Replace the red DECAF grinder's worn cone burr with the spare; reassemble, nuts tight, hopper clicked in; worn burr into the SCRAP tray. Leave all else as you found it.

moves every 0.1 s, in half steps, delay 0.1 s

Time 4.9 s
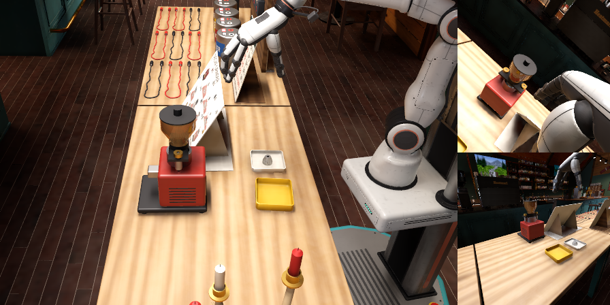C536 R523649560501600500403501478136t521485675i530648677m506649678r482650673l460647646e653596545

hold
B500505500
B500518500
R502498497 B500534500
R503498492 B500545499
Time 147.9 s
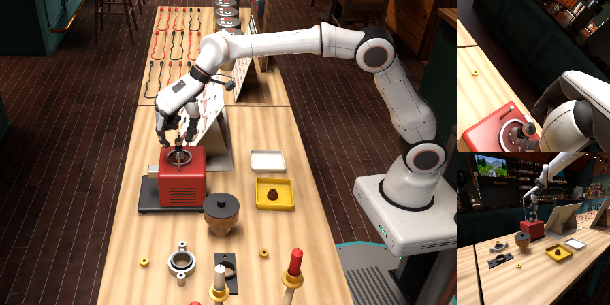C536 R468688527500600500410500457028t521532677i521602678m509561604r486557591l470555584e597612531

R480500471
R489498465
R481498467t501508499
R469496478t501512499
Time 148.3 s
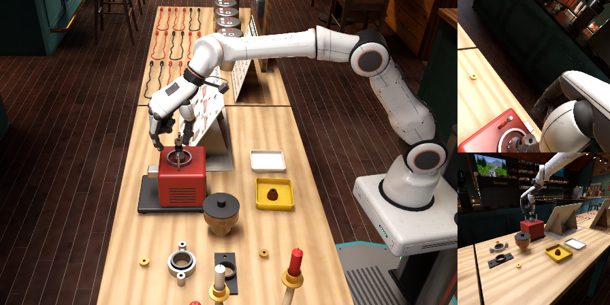C536 R464688522501600500410501457038t521523677i521601678m509561605r486557594l470555585e594615530

R463498498t498514498
R467498519t495511498
R482498536t494505499
R500498540
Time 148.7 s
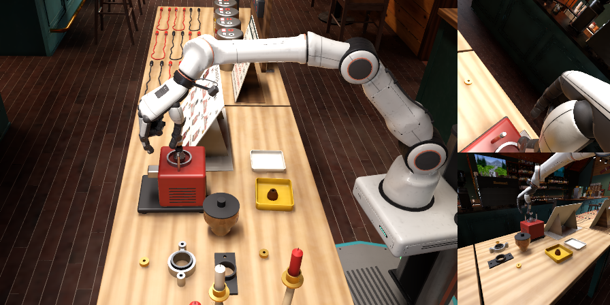C536 R457688520501600500410501457024t523537676i521601678m509561605r486557594l470555585e587620529

R520496532t499497501
R534498521t501494501
R538498500t502493501
R537500483t504491502
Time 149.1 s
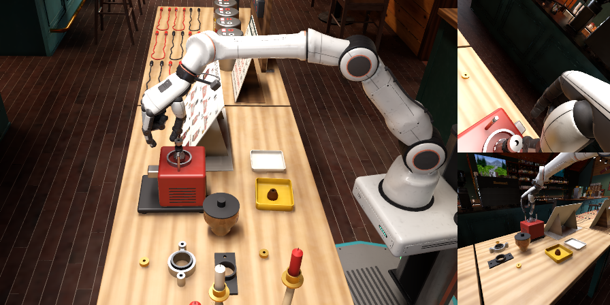C536 R459688527500600500410500457021t518539675i521601678m509561605r486557594l470555585e590618532

R523498463t506493502
R507498455t509498501
R485498460t509504500
R469500474t507509499
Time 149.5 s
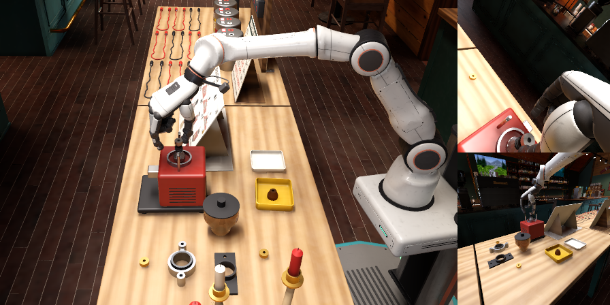C536 R464688522500600500410500457039t519522678i521601678m509561605r486557594l470555585e594614530

R462498497t502511498
R466498516t498511498
R481496533t495508499
R499498542t493503500
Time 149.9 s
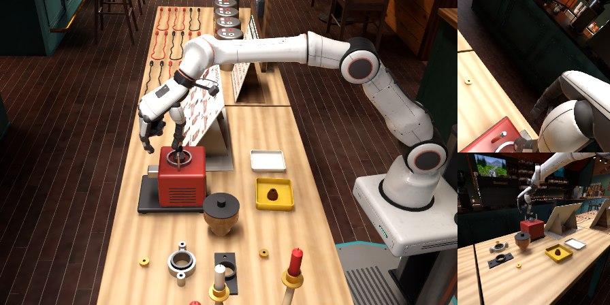C536 R457688520501600500410500457027t529534676i521601678m509561605r486557594l470555585e588620529

R518498535t494498501
R533502523t494494501
R538500503t496490502
R538502484t500487502
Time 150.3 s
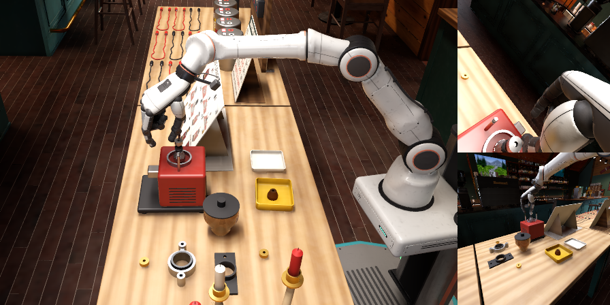C536 R459687527500600500410500457018t519543675i521601678m509561605r486557594l470555585e590618532

R524500466t504488502
R507500455t509493501
R485498460t511500501
R470498472t511508500
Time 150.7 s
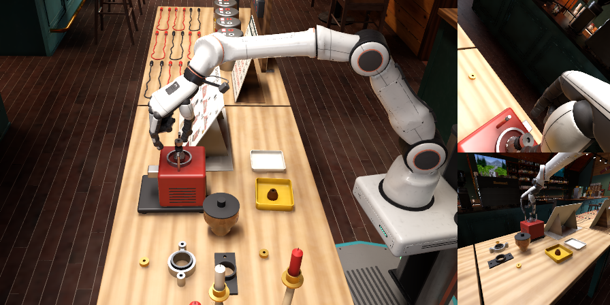C536 R464688523500600500410500457039t514521677i521601678m509561605r486557594l470555585e594614530

R463498495t505514499
R466498516t499515498
R480498535t495512499
R498498541t492505499
